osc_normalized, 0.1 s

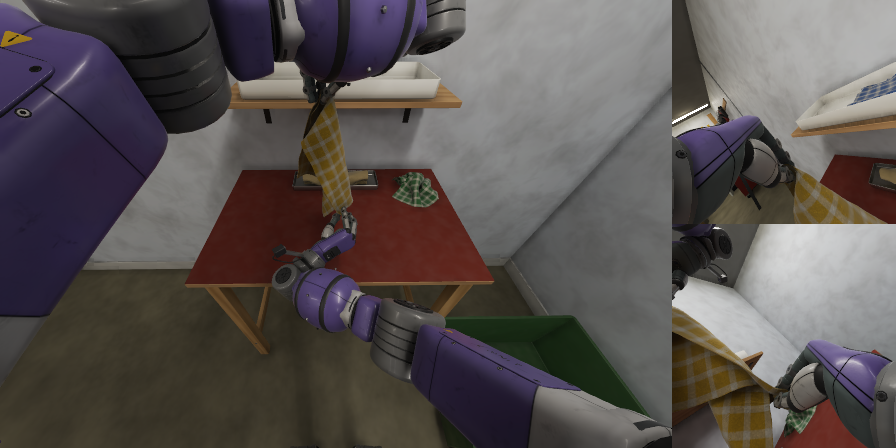R 544 -18 171, 98 -17 8, -18 -92 35, 0, tips 14 38 126, 21 51 126, 3 50 126, -13 47 122. L 582 28 448, 28 39 -88, -52 -71 -48, 0, tips 15 -40 125, 22 -52 126, 3 -48 126, -12 -47 122. Base. Head 0 46. Camera 103 0 582, 70 0 -72, 0 -100 0

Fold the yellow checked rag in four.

[0.000, 0.000, 0.000, 0.000, 0.000, 0.000, 1.00, 0.006, 0.049, -0.026, -0.003, -0.032, -0.018, 0.005, -0.016, -0.010, 0.000, 0.000, 0.000, 0.000, 0.000, 0.000, 0.000, 0.000, 0.000, 1.00, 0.000, 0.000, 0.000, 0.000, 0.000, 0.000, 0.000, 0.000, 0.000, 0.000, 0.000, 0.000, 0.000, 0.000, 0.000, 0.000, 0.000]
